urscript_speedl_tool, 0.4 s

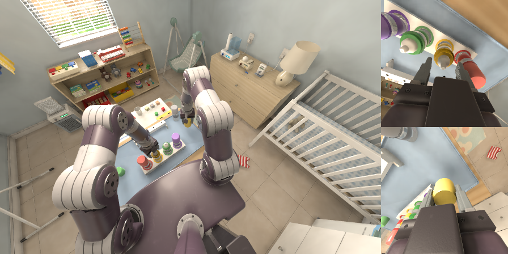R -22 757 512, 0 100 0, 99 0 11, 52. L -238 776 292, 0 100 1, -56 1 -83, 61. Base. Camera 940, 0 85 52, 100 0 0

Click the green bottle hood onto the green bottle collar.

speedl(in_tool([-0.132, -0.151, -0.096, 0.00, 0.01, 0.08]), a=5) # right
rq_move(119) # right
speedl(in_tool([-0.060, 0.083, -0.162, 0.00, -0.02, -1.05]), a=5) # left
rq_move(60) # left
set_base([0.000, 0.000, 0.000])
